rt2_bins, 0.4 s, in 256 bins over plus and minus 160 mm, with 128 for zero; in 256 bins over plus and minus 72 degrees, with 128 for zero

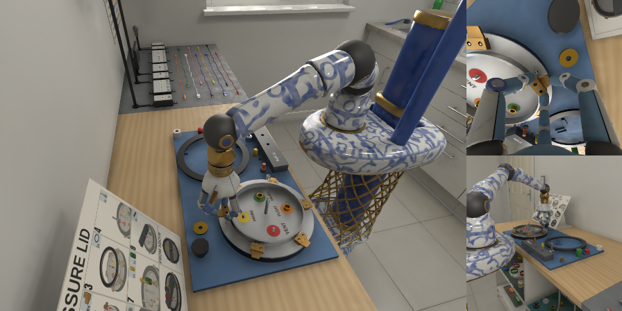R 583 273 80, 0 0 -100, 51 -86 0, 32, tips 0 -26 146, 16 10 144, -23 13 146. Base. Camera 675 701 639, -20 -74 -64, -97 25 3

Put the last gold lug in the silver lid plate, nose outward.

0 128 133 127 128 128 127 226 128 128 128 128 128 128 128 128 128 128 128 128
